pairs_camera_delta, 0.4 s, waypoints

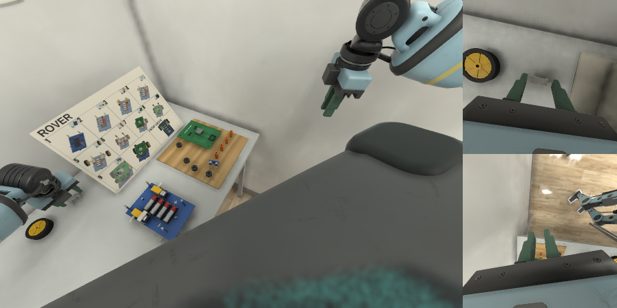R 260 -123 469, 0 59 81, -10 80 -59, 19. L -571 151 613, -27 43 86, 50 -71 50, 49. Base. Camera 1372, 0 -59 -81

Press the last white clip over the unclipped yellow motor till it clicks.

R: position x=+0 y=+0 z=+0 | L: position x=+0 y=+4 z=+6 rotation rx=+0.1 ry=+0.0 rz=+0.1 | base forward=+0 left=+0 turn_left=+0.0
